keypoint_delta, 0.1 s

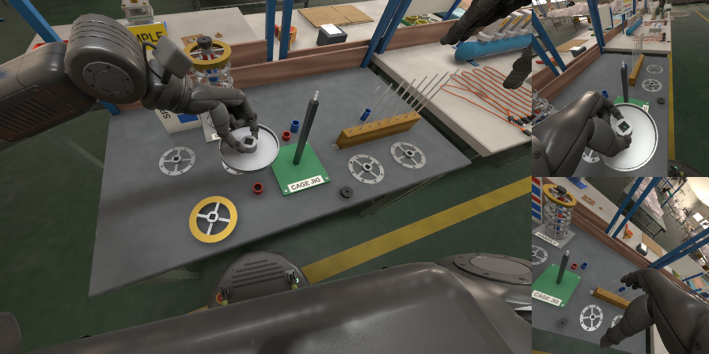R 311 127 278, 0 100 0, -19 0 98, 96, tips 15 -12 123, 21 106 124, 4 106 125, -13 107 122, -28 104 102. L -31 281 246, 41 87 -28, -55 -1 -83, 15, tips 15 -25 124, 16 -67 125, 6 -45 63, -10 -43 56, -22 -42 51. Base. Head -11 53. Camera 539, 2 87 49, 100 -2 0

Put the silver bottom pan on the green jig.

R500500500500500500500500500 L533463523518500523497500500t502481495i502519494m500500500r500500500l501501501
